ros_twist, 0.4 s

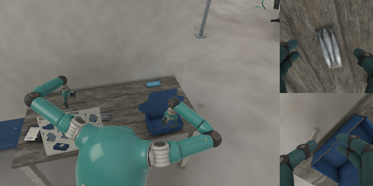R 382 -242 191, 0 0 -100, 20 98 0, 36, tips 0 -27 145, 12 26 147, -12 26 147. L 387 586 152, 3 2 -100, -98 -18 -4, 99, tips 0 59 146, 12 -58 147, -12 -58 147. Base. Camera -419 -268 1236, 69 22 -69, 31 -95 2

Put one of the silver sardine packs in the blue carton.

right_twist: {linear: {x: 0.000, y: 0.000, z: 0.000}, angular: {x: 0.00, y: 0.00, z: 0.00}}
right_gripper: {position: 0.036}
right_thumb: {thumb_x: 0.000, thumb_y: 0.000, thumb_z: 0.000}
right_index: {index_x: 0.000, index_y: 0.000, index_z: 0.000}
right_middle: {middle_x: 0.000, middle_y: 0.000, middle_z: 0.000}
left_twist: {linear: {x: -0.043, y: 0.163, z: -0.119}, angular: {x: -0.04, y: 0.02, z: 0.66}}
left_gripper: {position: 0.100}
left_thumb: {thumb_x: 0.000, thumb_y: 0.000, thumb_z: 0.000}
left_index: {index_x: 0.000, index_y: 0.000, index_z: 0.000}
left_middle: {middle_x: 0.000, middle_y: 0.000, middle_z: 0.000}
cmd_vel: {linear: {x: 0.000, y: 0.000}, angular: {z: 0.000}}
